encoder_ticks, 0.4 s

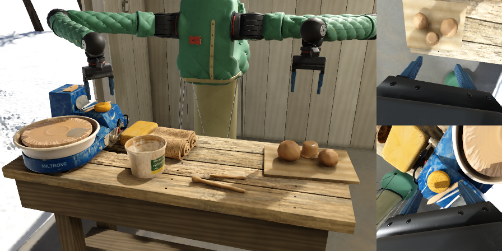R joints 102 56 -103 111 95 -84 4, 731 -285 189, 0 0 -100, 77 -64 0, 88. L joints 106 83 -99 118 89 -84 31, 650 516 236, 20 -2 -98, -8 -100 0, 79. Torso joints 609. Camera 1944 479 633, -88 -28 -39, -29 96 -3
3213,2680,875,3307,3131,1087,2091,88,3249,2991,922,3391,3055,1090,2395,79,609

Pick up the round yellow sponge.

3190,2676,851,3308,3104,1124,2096,88,3250,2991,922,3391,3056,1089,2395,79,608
